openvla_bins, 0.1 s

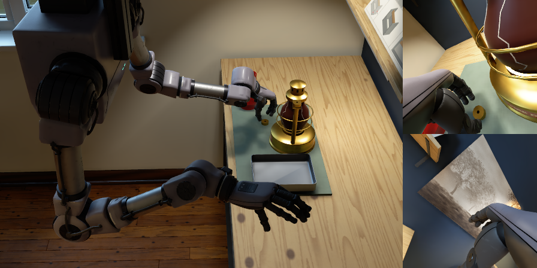R 195 197 1241, 63 75 18, 68 -43 -59, 96, tips 15 -12 123, 26 105 124, 5 106 125, -16 106 122, -40 102 103. L 235 -70 1978, 3 78 62, -76 42 -49, 37, tips 15 -21 124, 23 -72 126, 5 -72 125, -11 -40 66, -27 -38 59. Base. Camera 1230, -2 -78 -62

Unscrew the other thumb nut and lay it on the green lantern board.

128 128 128 128 128 128 255 128 128 128 128 128 128 128 128 128 128 128 128 128 128 128 123 119 116 128 138 136 97 128 128 128 128 128 128 128 128 128 128 128 128 128 128 128 128 128 128
